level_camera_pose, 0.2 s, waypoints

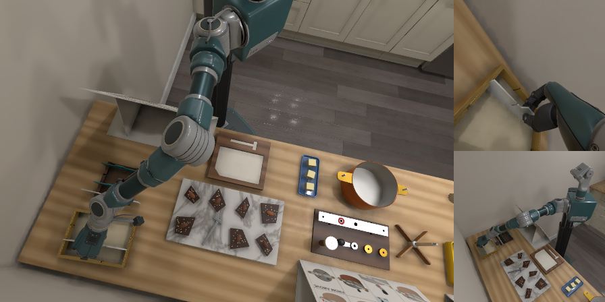R -377 888 -8, -43 90 -2, -20 -11 -97, 5, tips 14 37 124, 23 56 126, 6 58 125, -10 43 56, -22 42 51. Base. Camera 935, 7 93 35, 100 -7 0
R406722248457590498480489403005t500500500i500500500m500500500r500500500l500500500 B500500500

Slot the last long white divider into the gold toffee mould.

R406722248457590498480489403014t501496500i500506500m500504500r501498505l500498505
